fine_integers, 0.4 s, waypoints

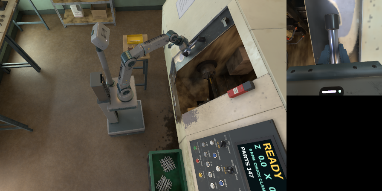R 629 138 497, 76 -2 -65, 3 100 1, 22. Base. Camera 122 -705 1545, 7 41 -91, 99 -14 1
62881,13812,49687,436,22795,-79,2233,0,0,0

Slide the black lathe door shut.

61808,-998,49823,613,22856,-418,64,-29,2,-40
